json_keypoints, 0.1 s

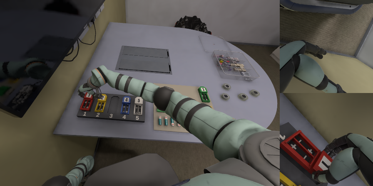R 554 127 800, 5 7 -100, 35 93 8, 40, tips 13 13 105, 18 65 105, 3 66 105. L 109 305 468, -80 60 -5, 8 20 98, 81, tips 13 10 103, 18 -89 104, 3 -90 105. Base. Head -17 46. Camera 152 -23 1326, 54 -21 -81, -29 -96 5
{"right": {"points": [547.4, 118.9, 919.8, 543.1, 98.8, 797.8, 564.0, 154.7, 802.6], "thumb": [13.2, 13.1, 104.5], "index": [18.0, 65.5, 105.1], "middle": [2.8, 65.9, 105.2]}, "left": {"points": [204.2, 232.1, 474.1, 113.1, 314.5, 517.0, 104.5, 294.8, 418.7], "thumb": [12.8, 10.3, 103.3], "index": [17.8, -89.0, 104.3], "middle": [3.5, -89.5, 105.3]}, "base": [0.0, 0.0, 0.000], "head": [-0.300, 0.799]}

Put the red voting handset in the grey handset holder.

{"right": {"points": [546.3, 118.2, 920.0, 546.5, 104.4, 798.7, 562.2, 146.5, 802.3], "thumb": [15.1, 42.4, 96.3], "index": [17.3, 45.2, 100.1], "middle": [3.0, 54.9, 102.7]}, "left": {"points": [204.2, 232.2, 473.8, 113.1, 314.5, 516.9, 104.5, 295.0, 418.6]}}
